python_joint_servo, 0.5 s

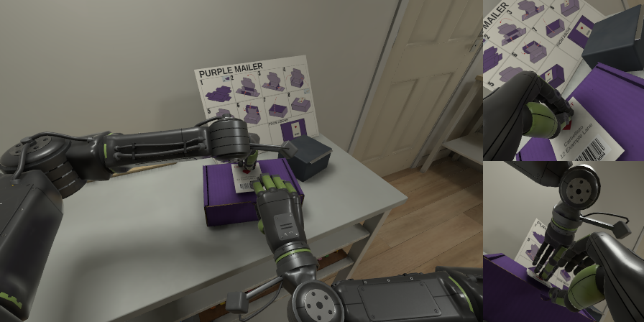R joints 68 25 -100 130 144 81 -88, 439 61 110, 80 38 -47, 42 21 88, 33, tips 15 23 125, 21 71 125, 4 70 125, -12 71 121, -27 73 110. L joints 88 35 -85 107 42 -81 76, 565 101 86, 21 1 -98, -98 -2 -21, 0, tips 14 -47 122, 21 -51 126, 5 -49 124, -12 -51 122, -28 -53 109. Torso joints 259. Base. Head 13 37. Camera 105 20 462, 77 18 -61, 22 -97 0
right.servo_j([1.194, 0.434, -1.739, 2.264, 2.506, 1.417, -1.528])
right.gripper.move(0.033)
right.move_thumb(0.015, 0.023, 0.125)
right.move_index(0.021, 0.071, 0.125)
right.move_middle(0.004, 0.070, 0.125)
right.move_ring(-0.012, 0.071, 0.121)
right.move_little(-0.027, 0.073, 0.110)
left.servo_j([1.543, 0.609, -1.479, 1.868, 0.742, -1.406, 1.319])
left.gripper.move(0.000)
left.move_thumb(0.014, -0.047, 0.122)
left.move_index(0.021, -0.051, 0.126)
left.move_middle(0.005, -0.049, 0.124)
left.move_ring(-0.012, -0.051, 0.122)
left.move_little(-0.028, -0.053, 0.109)
torso.move(0.259)
base.move(0.000, 0.000, 0.000)
head.move(0.225, 0.653)

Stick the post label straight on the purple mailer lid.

right.servo_j([1.317, 0.913, -1.660, 2.309, 2.401, 0.855, -1.203])
right.move_thumb(0.015, 0.022, 0.124)
right.move_middle(0.004, 0.071, 0.126)
left.servo_j([1.546, 0.601, -1.474, 1.886, 0.751, -1.436, 1.339])
left.move_thumb(0.019, -0.073, 0.107)
left.move_index(0.019, -0.032, 0.116)
left.move_middle(0.005, -0.041, 0.120)
left.move_ring(-0.012, -0.052, 0.122)
head.move(0.226, 0.654)
